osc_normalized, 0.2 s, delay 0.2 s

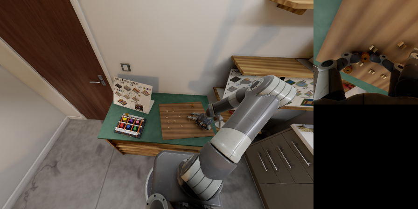R 501 -204 882, 4 3 -100, 70 71 5, 20, tips 0 -24 157, 30 126 156, 0 19 159, -30 127 155. Base. Camera 15 163 1792, 60 6 -79, 9 -100 0

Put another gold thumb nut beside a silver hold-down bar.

[-0.039, 0.239, 0.091, 0.000, 0.000, 0.000, 0.92, 0.000, 0.000, 0.000, 0.000, 0.000, 0.000, 0.000, 0.000, 0.000, 0.000, 0.000, 0.000, 0.000, 0.000, 0.000]
